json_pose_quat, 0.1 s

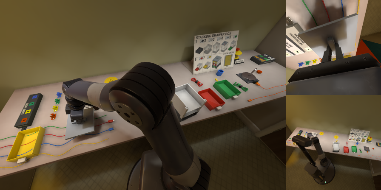R 244 517 97, -14 31 -94, -92 -40 1, 15. Base. Camera 16 164 613, 64 6 -77, 9 -100 0
{"arm": {"position": [0.244, 0.517, 0.097], "rotation": [0.093, -0.824, 0.539, 0.147], "gripper": 0.015}, "base": [0.000, 0.000, 0.000]}

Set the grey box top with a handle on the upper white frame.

{"arm": {"position": [0.243, 0.516, 0.098], "rotation": [0.094, -0.824, 0.539, 0.147], "gripper": 0.000}, "base": [0.008, -0.020, 0.000]}
